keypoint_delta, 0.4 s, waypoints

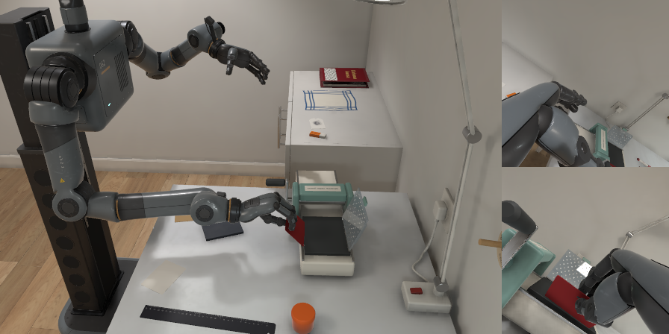R 82 717 889, 72 69 1, 69 -72 1, 0, tips 17 38 122, 24 52 124, 6 51 124, -13 50 120. L -22 451 1276, 25 34 -91, -93 -17 -32, 96, tips 17 13 122, 29 -106 124, 6 -107 125, -18 -107 121. Camera 1574, -1 53 85, 100 2 0

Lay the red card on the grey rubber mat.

R492485500495503501496503501t500505499i500494498m500499499r500499500 L500500500
